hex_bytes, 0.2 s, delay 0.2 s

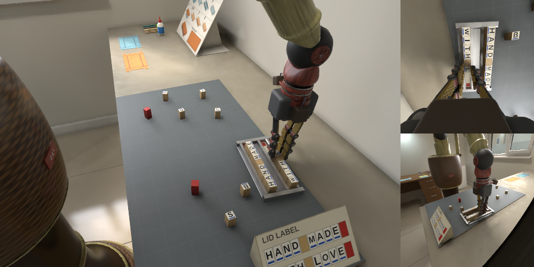R 198 460 465, -3 100 0, -98 -3 -22, 17. Camera 522, -1 65 76, 100 2 0

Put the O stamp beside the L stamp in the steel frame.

801800800800800800C05
